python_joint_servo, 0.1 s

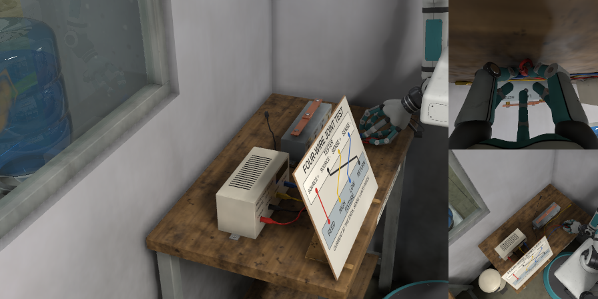R joints 61 66 129 -59 -53 -51, 368 -204 32, 71 13 -70, 49 62 61, 39, tips 0 -28 146, 27 -8 146, 16 22 147, -16 23 147, -26 -9 146. Torso joints 835. Base. Camera -12 1611 1069, 38 -77 -51, -91 -42 -5
arm.servo_j([1.066, 1.157, 2.254, -1.028, -0.916, -0.882])
arm.gripper.move(0.039)
arm.move_thumb(0.000, -0.028, 0.146)
arm.move_index(0.027, -0.008, 0.146)
arm.move_middle(0.016, 0.022, 0.147)
arm.move_ring(-0.016, 0.023, 0.147)
arm.move_little(-0.026, -0.009, 0.146)
torso.move(0.835)
base.move(0.000, 0.000, 0.000)

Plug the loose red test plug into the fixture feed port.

arm.servo_j([1.074, 1.163, 2.252, -1.032, -0.916, -0.888])
arm.gripper.move(0.021)
arm.move_thumb(0.000, -0.018, 0.146)
arm.move_index(0.017, -0.005, 0.146)
arm.move_middle(0.010, 0.013, 0.147)
arm.move_ring(-0.010, 0.014, 0.147)
arm.move_little(-0.016, -0.006, 0.146)
